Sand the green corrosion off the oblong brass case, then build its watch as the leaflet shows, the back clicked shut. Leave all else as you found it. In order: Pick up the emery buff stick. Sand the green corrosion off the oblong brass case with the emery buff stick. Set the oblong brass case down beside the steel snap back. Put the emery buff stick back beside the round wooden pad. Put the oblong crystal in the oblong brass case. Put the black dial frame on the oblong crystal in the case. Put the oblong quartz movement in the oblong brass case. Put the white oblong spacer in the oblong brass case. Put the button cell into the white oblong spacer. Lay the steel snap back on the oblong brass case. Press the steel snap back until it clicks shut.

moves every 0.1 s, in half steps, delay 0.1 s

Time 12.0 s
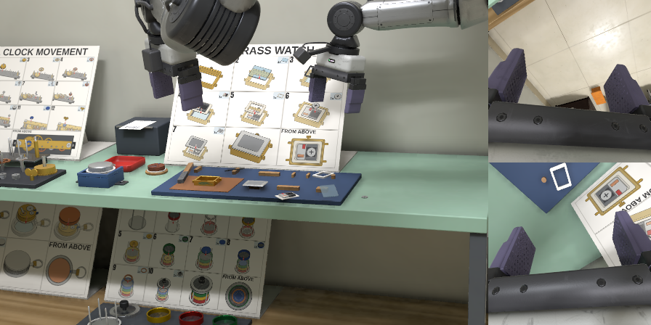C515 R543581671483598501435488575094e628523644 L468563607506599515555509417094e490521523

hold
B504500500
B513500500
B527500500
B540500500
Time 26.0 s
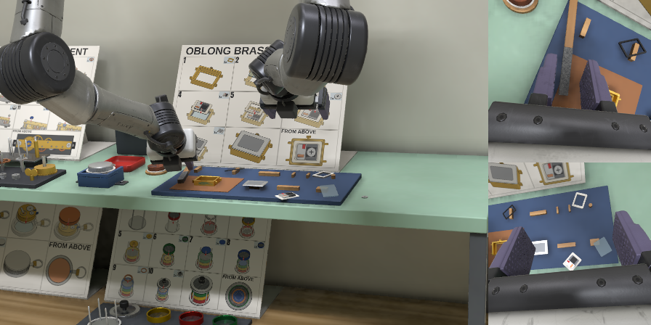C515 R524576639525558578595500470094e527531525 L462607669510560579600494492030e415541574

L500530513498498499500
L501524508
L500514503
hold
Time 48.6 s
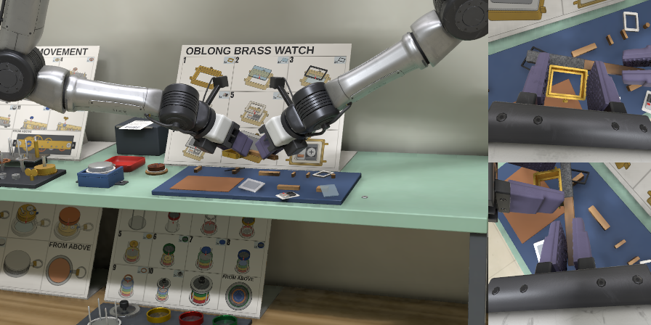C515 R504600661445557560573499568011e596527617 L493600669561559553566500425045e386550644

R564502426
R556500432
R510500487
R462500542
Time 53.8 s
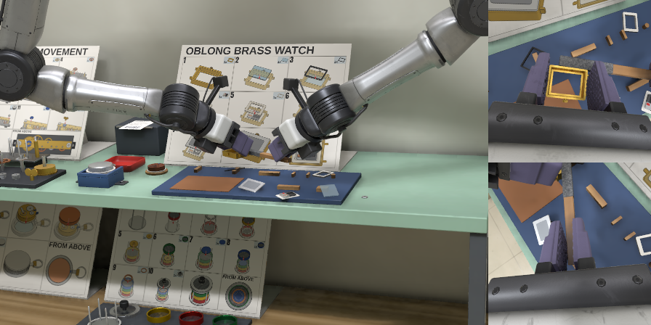C515 R514600649445558561574499568011e602525605 L494600669561559553566500424045e386550644

R435500573
R441498565
R487498513
R531500464
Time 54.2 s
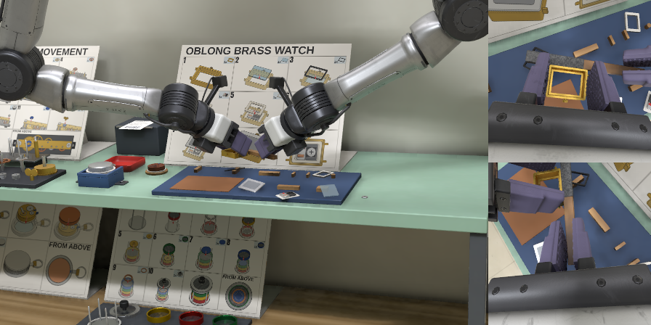C515 R504599661445557561574499568011e596528616 L493600669561559553566500425045e386550644

R537502456
hold
hold
R497500500
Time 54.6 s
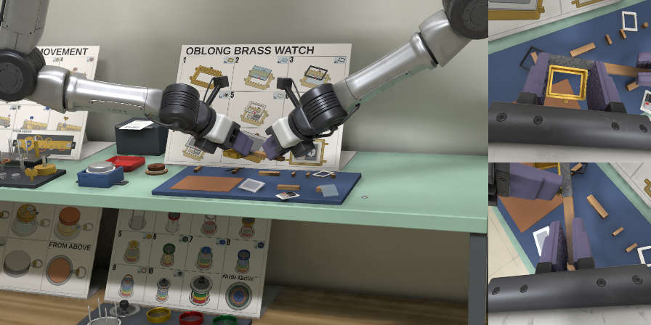C515 R509600655445558561574499568011e599527610 L493600669561559553566500425045e386550644

R505500491
R528500468e519488472
R541500451502498501500e530480452
R514500483
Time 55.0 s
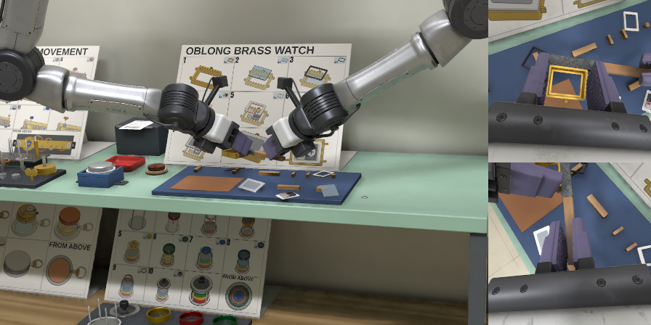C515 R512600652445558560573499568011e603525605 L493600669561559553566500425045e386550644

R464500536
R433498575
R440498567
R487500513
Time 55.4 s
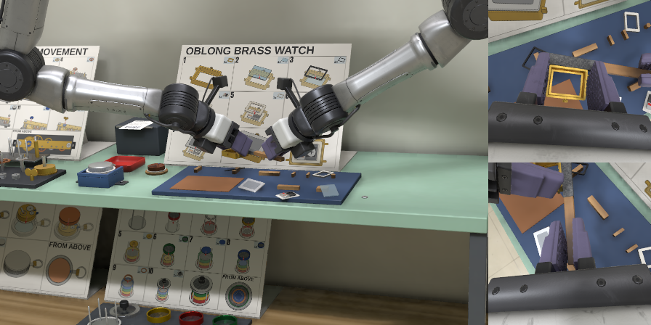C515 R506599659444557561573499568011e596528615 L493600670561559553566500425045e386550644

R532500459
R561502429e543476432
R558500433
R511500486
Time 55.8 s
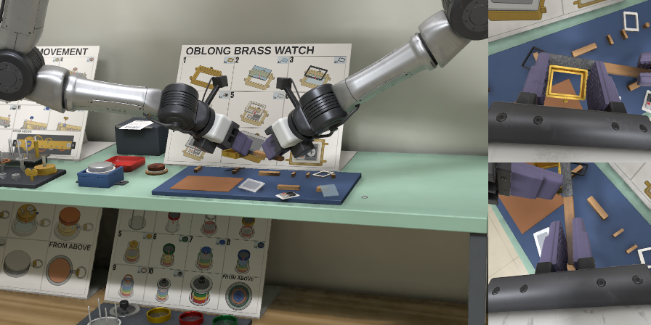C515 R513600651445557561573499568011e603525604 L493600669561559553566500425045e386550644

R463500540
R433500572
R440498567
R486498514
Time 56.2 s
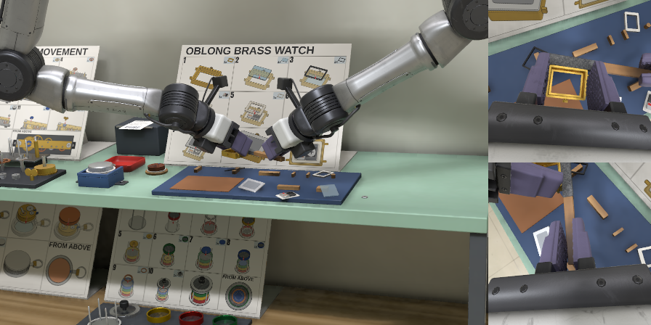C515 R506600659445557561574499568011e596528614 L493600669561559553566500425045e386550644

R534500460e525486469
R564502426
R558500433
R511500486
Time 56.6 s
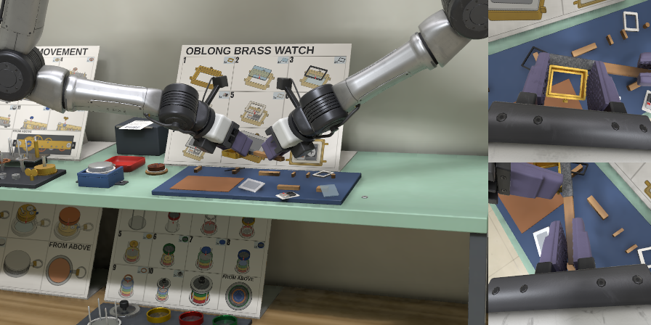C515 R513599651445557561573499568011e603525604 L493600669561559553566500425045e386550644

R461500540
R433498575
R440498567
R487500513
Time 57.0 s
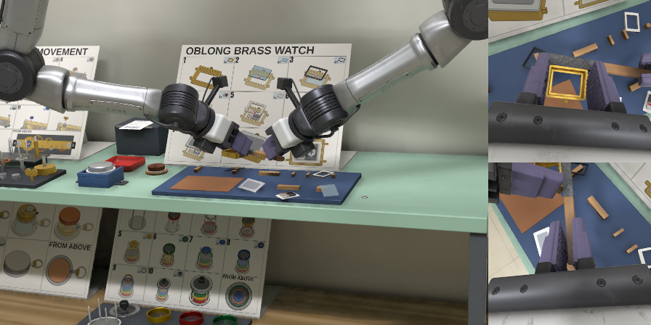C515 R505599660445557561574499568011e596528614 L493600669561559553566500425045e386550644

R535500459e524486466
R564502426
R558500433
R511500486
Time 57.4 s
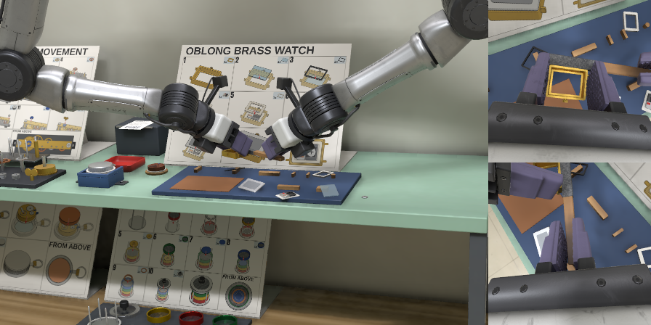C515 R513599651445557561574499568011e603525604 L493600669561559553565500424045e386550644

R462500539
R433498575
R440500567
R486500514e490502525
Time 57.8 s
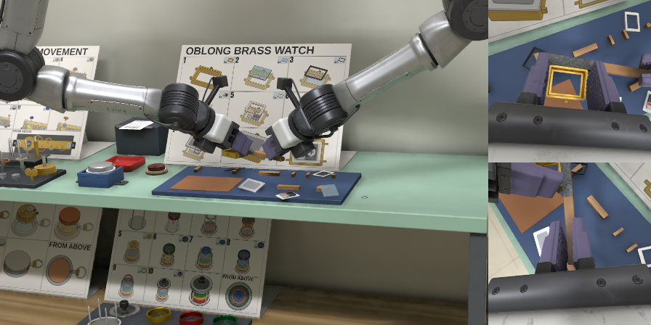C515 R506599659445557561574499568011e596529614 L493600669561559553566500425045e386550644

R535500459
R564502426
R556500432
R511500486
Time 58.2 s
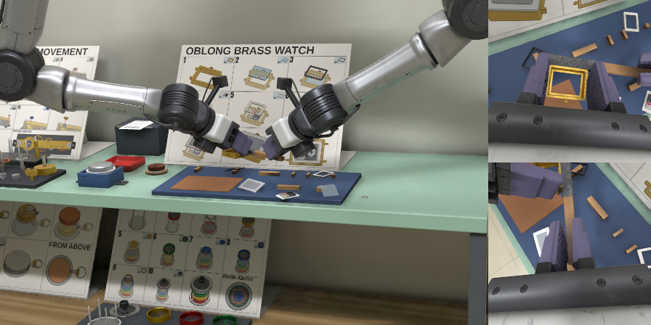C515 R513600651445557561574499568011e603525603 L493600669561559553566500424045e386550644

R462500542
R435498573
R441498565e458516576
R487500513
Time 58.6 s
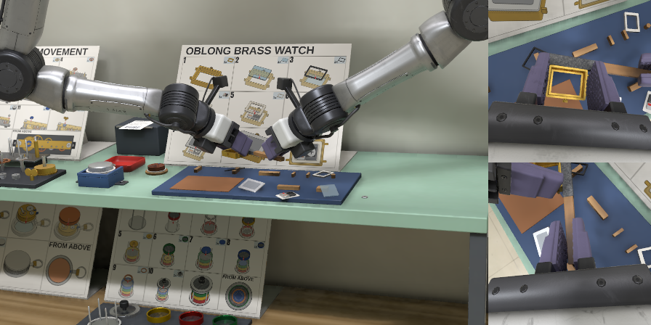C515 R506600659445557561573499568011e596528614 L493600669561559553566500425045e386550644

R534500460
R563502427
R556500432
R512500484
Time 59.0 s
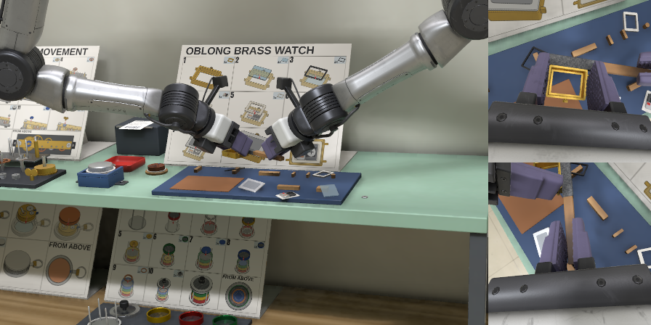C515 R512600651445557561574499568011e602525603 L493600669561559553565500424045e386550644

R465500538
R435500573e458522582
R441500565
R486498514
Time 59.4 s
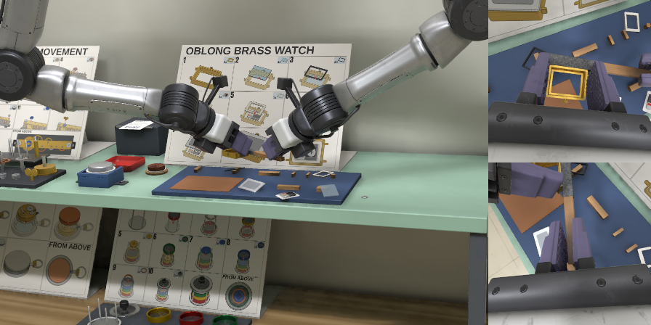C515 R504600660445557561574499568011e596528615 L493600669561559553566500425045e386550644

R535500459
R564502426
R558500433
R511500486
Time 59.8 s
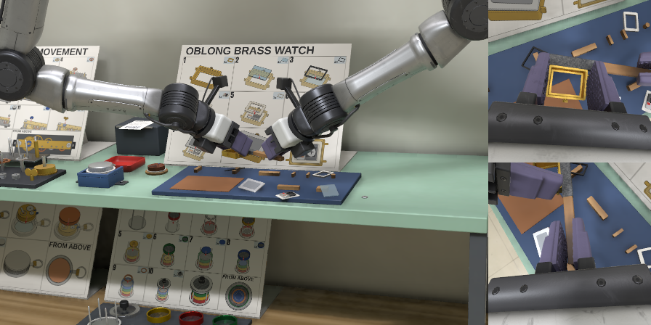C515 R513600651445557561574499568011e602525603 L493600669561559553565500424045e386550644

R463500540e479512550
R433500572
R440498567
R487500513
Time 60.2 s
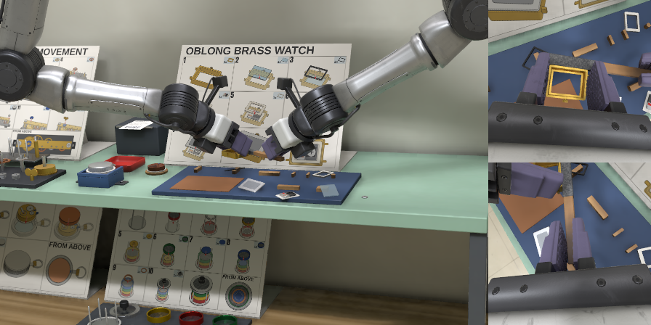C515 R504599660445557561574499568011e596529615 L493600669561559553566500425045e386550644

R536500457
R564502426
R558500433
R511500486e509492489
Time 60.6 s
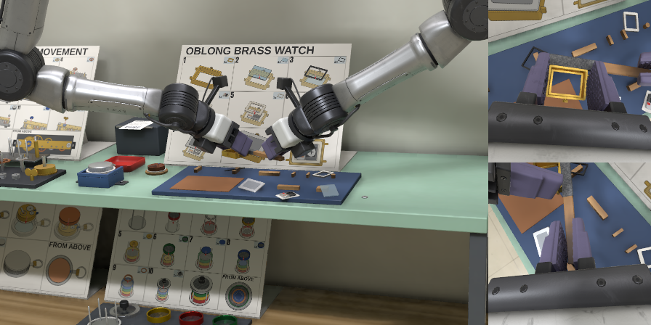C515 R513600651445557561574499568011e602525603 L494600669561559553565500424045e386550644

R468500534
R460498545
hold
hold
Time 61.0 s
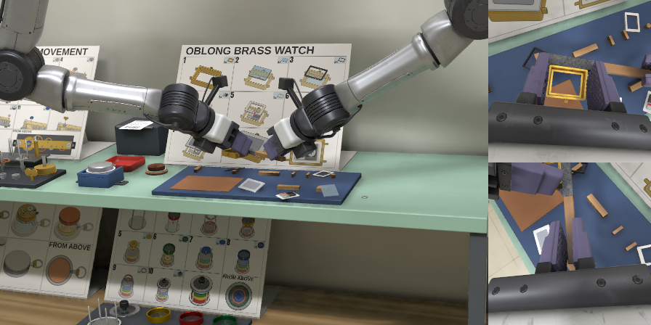C515 R509599655445557561574499568011e600527609 L493600669561559553566500425045e386550644

hold
R472500529
R454502548
R484500518
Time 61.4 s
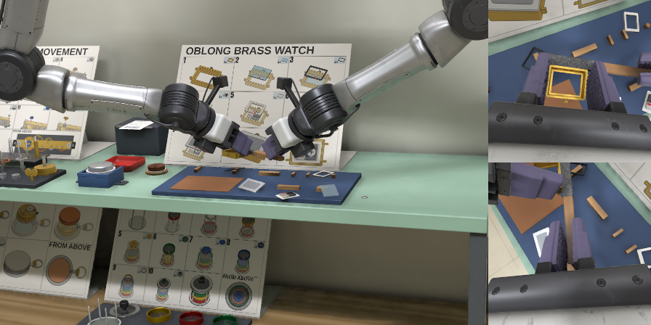C515 R505600660445557561574499568011e596529614 L493600669561559553566500425045e386550644

R533500462
R565502424e543476432
R559500432e540474437
R510500487e510494487
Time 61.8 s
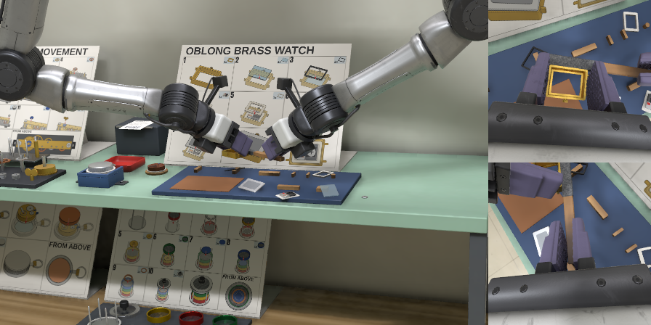C515 R513600651445557561574499568011e603525603 L494600669561559553565500424045e386550644

R462500542
R433498572
R441498565
R487500513498498499500
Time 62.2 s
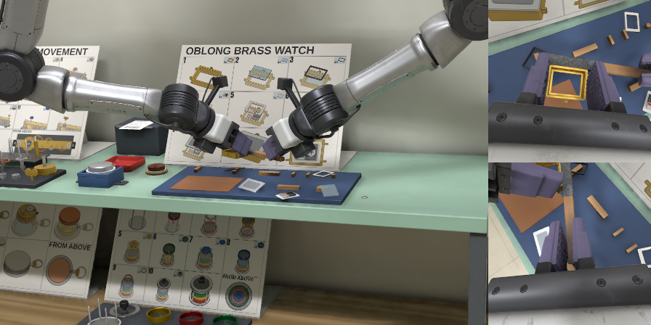C515 R506600659445557561574499568011e597529614 L493600669561559553566500425045e386550644

R534500460
R563502427
R556502432
R512500484e508492486
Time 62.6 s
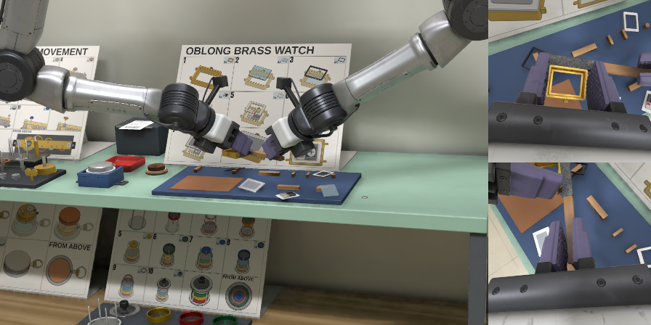C515 R513600651445558561573499568011e603525603 L493600669561559553566500424045e386550644

R463500540e477512548
R435498573e460522580
R441500565e460518570
R487500513e491502518
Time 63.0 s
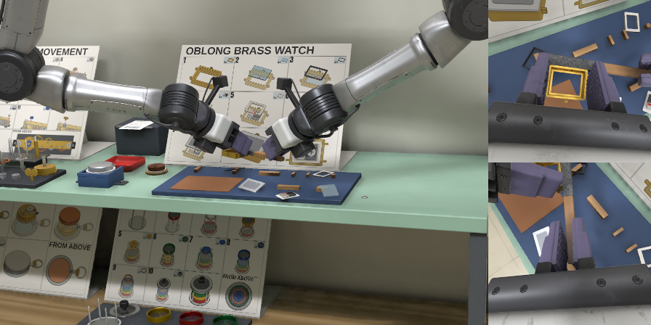C515 R506600659445557561574499568011e596529614 L493600669561559553566500425045e386550644

R535500459e527486460
R564502426e545478423
R557500431e537478427
R511500486e508494483
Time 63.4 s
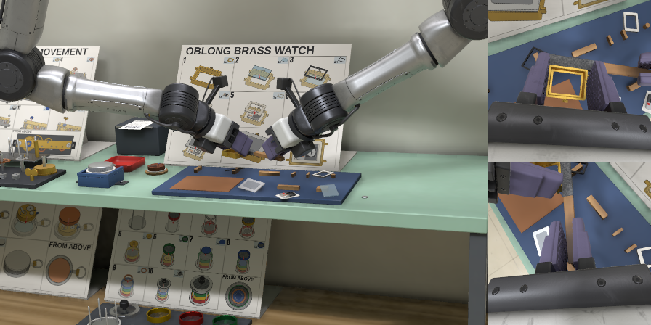C515 R514600649445558561573499568011e603525603 L493600669561559553566500424045e386550644

R462500542e477514543
R435498573e459524577
R441498565e460520570
R486500514e491504518
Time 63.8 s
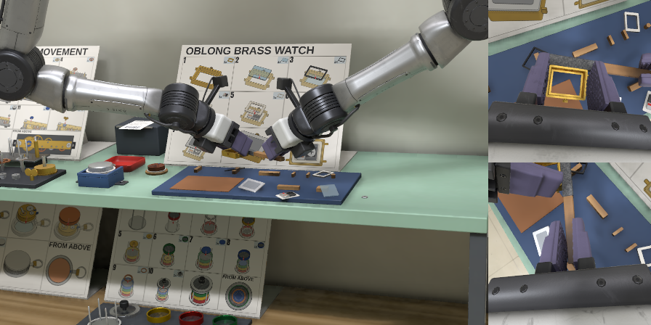C515 R506600659445557561574499568011e596529614 L493600669561559553566500425045e386550644

R535500459e524488460
R564502426e544478425
R557500431e537478427
R511500486e508494483
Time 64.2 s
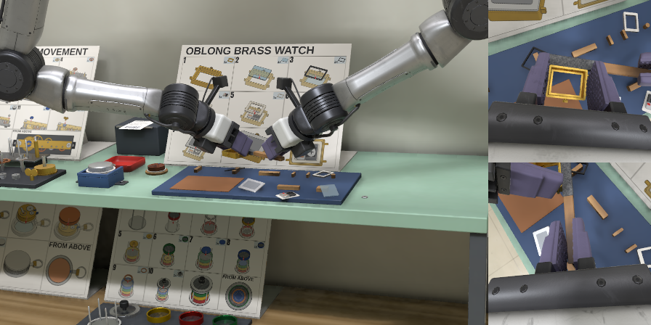C515 R514600649445558561574499568011e603525603 L493600669561559553565500424045e386550644

R462500542e478514544
R435500573e458524576
R441500565e460518570
R487498513e491502518
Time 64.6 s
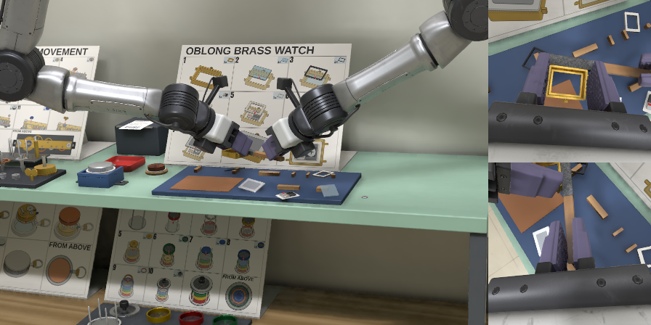C515 R506600659445557561574499568011e596529614 L493600669561559553566500425045e386550644

R535500459e527488460
R564502426e544478425
R556500432e537476430
R510500487e508494483
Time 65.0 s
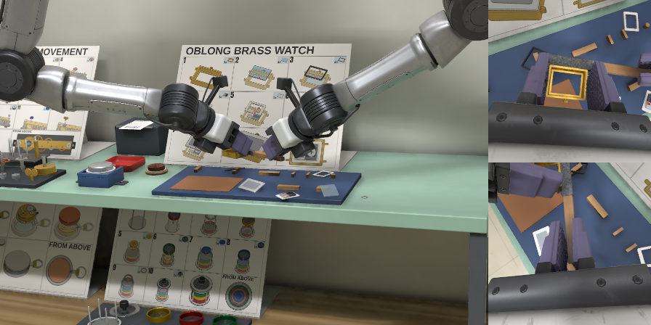C515 R514600649445558561574499568011e603525603 L493600669561559553566500424045e386550644

R463500540e477514543
R436500572e459524577
R441498565e461518571
R486498514e491504518
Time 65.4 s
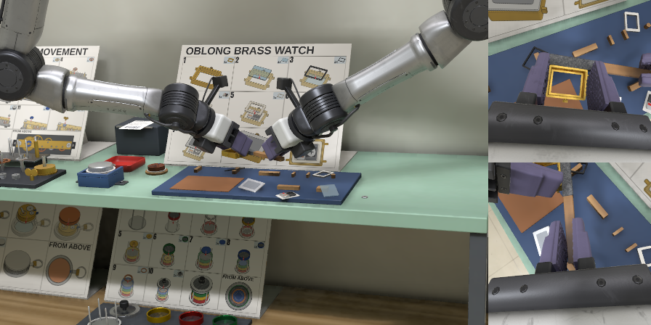C515 R505600660445557561573499568011e596529614 L493600669561559553566500425045e386550644

R535500459e525488459
R564504426e542478424
R558500433e539476429
R511498486e508494483
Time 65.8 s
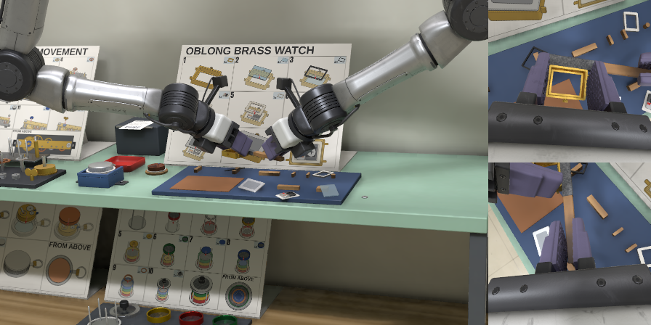C515 R513600651445558561574499568011e603525603 L493600669561559553566500424045e386550644

R463500540e477514543
R433500572e458524576
R441500565e459520572
R487500513e491504518
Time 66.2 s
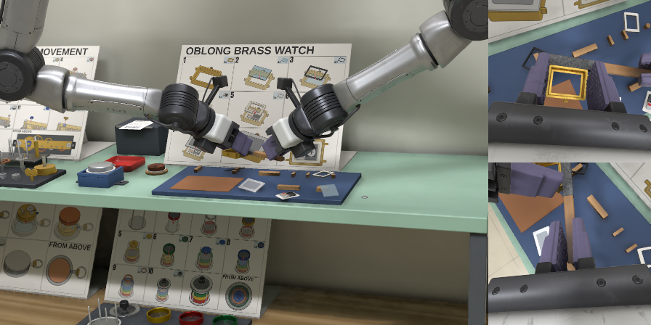C515 R506600659445557561574499568011e596529614 L493600669561559553566500425045e386550644

R534500460e525488461
R563500427e544478425
R558500433e539476429
R511500486e508494483
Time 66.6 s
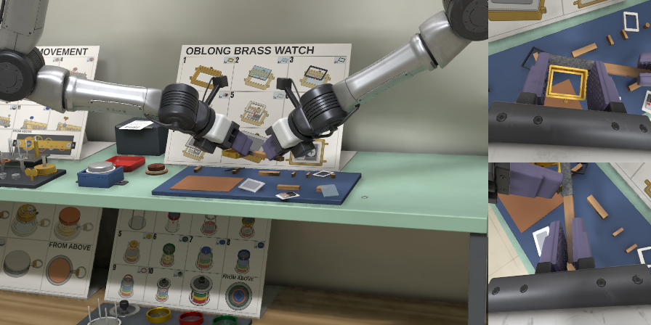C515 R513600651445558561573499568011e603525603 L493600669561559553566500424045e386550644

R463500540e477514543
R433498572e458524576
R441498565e459520572
R487500513e491504518
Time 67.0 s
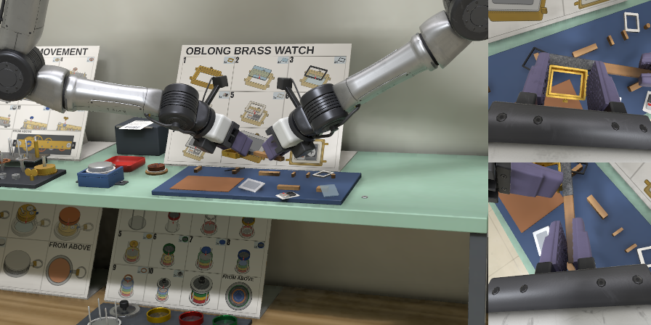C515 R506600659445557561573499568011e596529614 L493600669561559553566500425045e386550644

R530500465e523490465
R537502456e526488457
hold
hold
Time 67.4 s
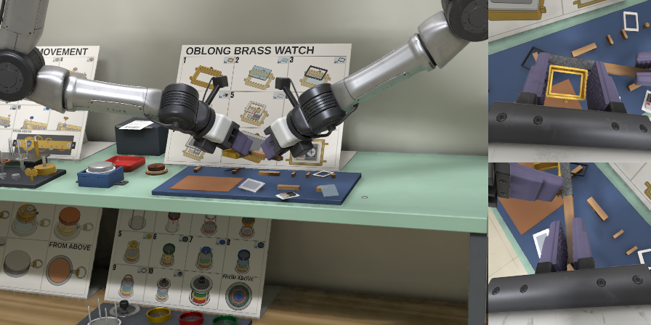C515 R510600655445557561574499568011e600527608 L493600669561559553566500425045e386550644

hold
R526500467
R544500448502498501500
R516500480
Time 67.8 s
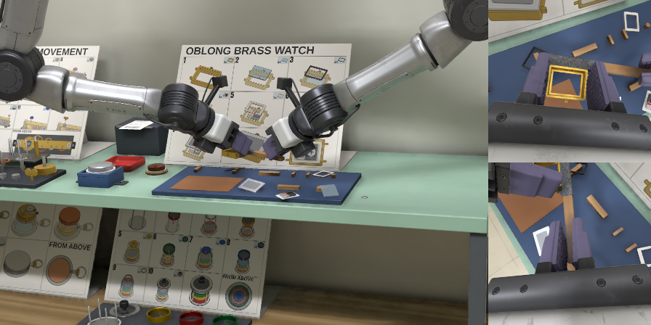C515 R512600651445557561574499568011e602525602 L493600669561559553566500425045e386550644

R466500537
R433498575
R440500567e459518577
R486500512
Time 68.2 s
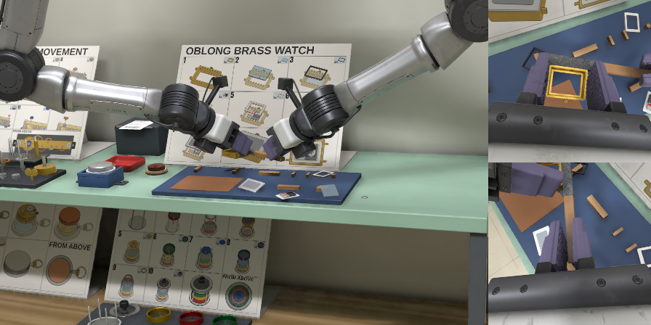C515 R506600659445556561573499568011e597529612 L493600670561559553566500425045e386550644

R535500459
R563502427
R556500432
R511500486
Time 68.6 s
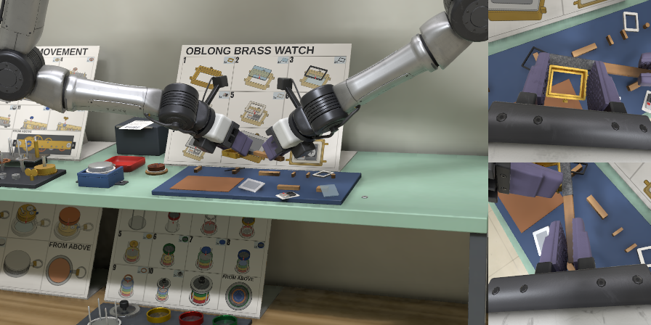C515 R514600649445557561574498568011e602525601 L493600669561559553566500424045e386550644

R463500540
R436498572e460522583
R441500565
R486500514
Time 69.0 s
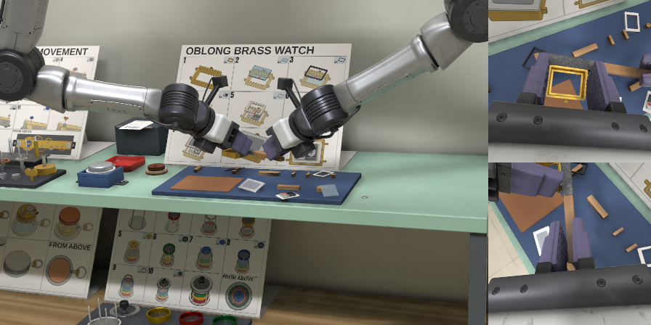C515 R506599658445556561574498568011e596529613 L493600669561559553566500425045e386550644

R535500459
R564500426
R558500433
R511500486
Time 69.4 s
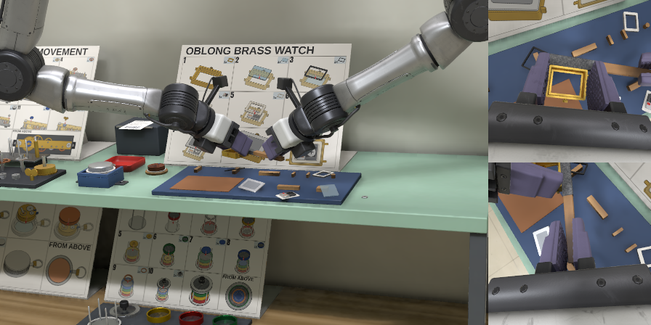C515 R513599651445557561574499568011e603525601 L493600669561559553565500424045e386550644

R463500540
R436500572e460522583
R441500565
R486500514
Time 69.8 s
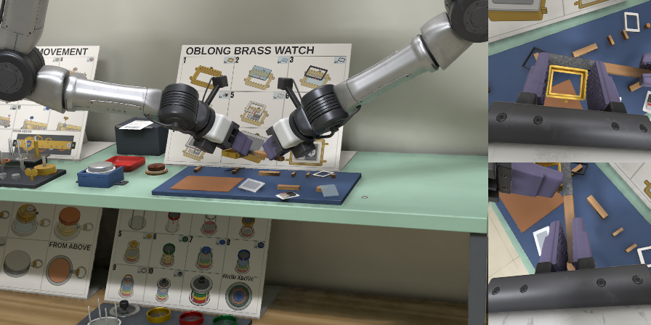C515 R506600659445556561574498568011e596529613 L493600669561559553566500425045e386550644

R535500459
R564502426
R559500432
R511500486
